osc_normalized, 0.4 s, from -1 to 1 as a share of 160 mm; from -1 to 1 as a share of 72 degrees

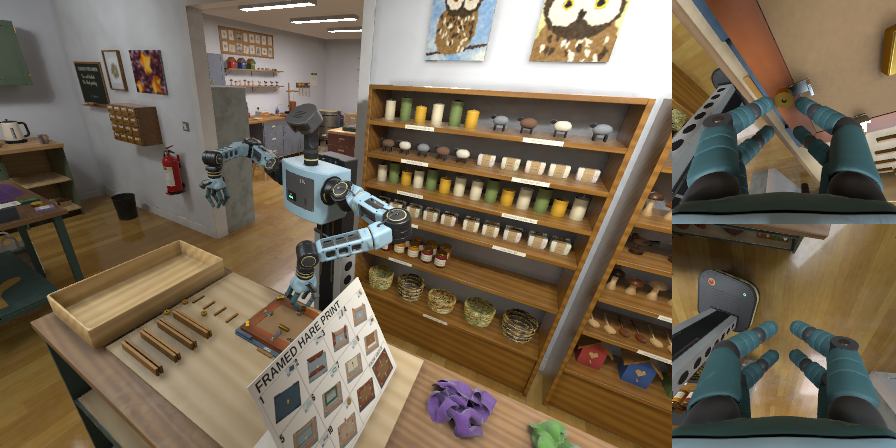R 322 -371 213, 0 0 -100, 38 -92 0, 12, tips 18 -14 131, 19 14 131, -19 14 131, -19 -14 131. L 359 323 70, -4 -21 -98, 98 -19 0, 22, tips 19 19 131, 19 -19 131, -19 -19 131, -19 19 131. Base. Camera 898 1031 787, -63 -65 -42, -73 69 4

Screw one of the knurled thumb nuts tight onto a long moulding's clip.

[0.000, 0.000, 0.000, 0.000, 0.000, 0.000, 0.79, 0.000, 0.000, 0.000, 0.000, 0.000, 0.000, 0.000, 0.000, 0.000, 0.000, 0.000, 0.000, -0.004, 0.000, -0.013, 0.003, -0.001, 0.002, 0.65, 0.000, -0.018, -0.003, 0.000, 0.013, 0.000, 0.000, 0.014, -0.001, 0.000, -0.011, -0.001, 0.000, 0.000, 0.000]
